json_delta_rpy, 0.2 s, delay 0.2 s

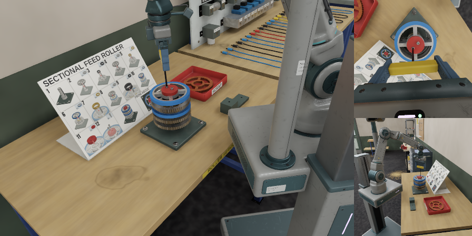R 271 408 280, 0 0 -100, -100 -6 0, 89. Base. Camera -597 430 682, 80 -4 -59, -11 -99 -7

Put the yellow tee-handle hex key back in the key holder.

{"arm": {"position": {"x": 0.0, "y": -0.1, "z": 0.0}, "rotation": {"roll": 0.6, "pitch": 0.0, "yaw": -3.9}, "grip": 0.72}}
